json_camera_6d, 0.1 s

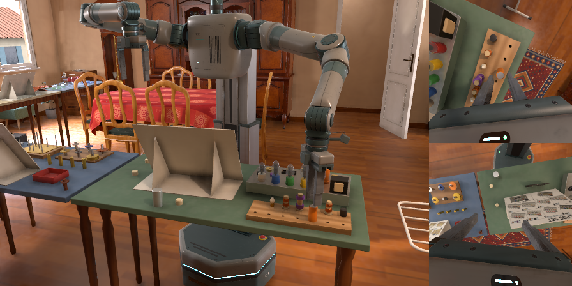R -334 -275 1463, 2 95 30, 81 15 -56, 128. L 313 176 1106, 2 96 29, 19 28 -94, 39. Base. Camera 1394, -2 -96 -29
{"right": {"position": [-0.334, -0.275, 1.463], "rotation": [0.580, -0.253, 0.774, 0.814, 0.155, -0.559], "gripper": 0.128}, "left": {"position": [0.313, 0.176, 1.106], "rotation": [0.982, -0.077, 0.172, 0.187, 0.283, -0.941], "gripper": 0.039}, "base": [0.000, 0.000, 0.000]}

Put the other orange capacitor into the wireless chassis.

{"right": {"position": [-0.333, -0.275, 1.464], "rotation": [0.580, -0.252, 0.775, 0.815, 0.155, -0.559], "gripper": 0.128}, "left": {"position": [0.314, 0.206, 1.116], "rotation": [0.982, -0.077, 0.172, 0.187, 0.283, -0.941], "gripper": 0.039}, "base": [0.000, 0.000, 0.000]}
